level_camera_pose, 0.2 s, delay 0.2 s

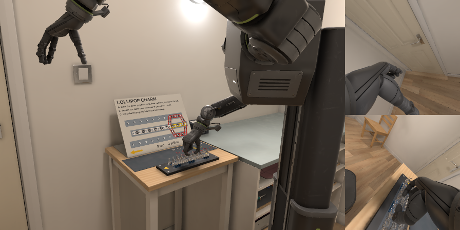R 90 416 985, 0 100 1, -82 0 -57, 14, tips 15 20 91, 15 57 92, 5 37 54, -8 36 49, -18 34 44. L -281 5 636, 0 100 0, 100 0 -8, 81, tips 13 10 103, 18 -89 104, 3 -89 105, -11 -90 102, -24 -88 86. Base. Camera 466, 0 23 97, 100 -1 0
R522604496500600501418500443014t500500500i500500500m500500500r500500500l500500500 L430501409500600500600500492081t500500500i500500500m500500500r500500500l500500500 B500500500

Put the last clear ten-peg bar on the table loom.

R522605497500600501418500442000t498504498i501494497
